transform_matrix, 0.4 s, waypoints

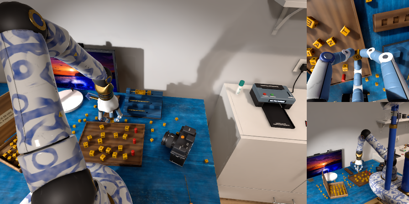R 499 48 77, 9 0 -100, 72 -69 6, 16, tips 0 -17 146, 12 7 145, -16 9 146. Base. Camera -78 -167 731, 73 3 -68, 7 -100 3
matrix: 0.688 0.721 0.086 0.499 0.724 -0.690 -0.002 0.048 0.058 0.064 -0.996 0.077; gripper: 0.016; thumb: 0.000 -0.017 0.146; index: 0.012 0.007 0.145; middle: -0.016 0.009 0.146
base: 0.000 0.000 0.000

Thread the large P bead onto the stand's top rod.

matrix: 0.688 0.722 0.081 0.487 0.724 -0.690 0.000 0.060 0.056 0.059 -0.997 0.039; gripper: 0.001; thumb: 0.000 -0.013 0.145; index: 0.011 0.006 0.145; middle: -0.012 0.005 0.144
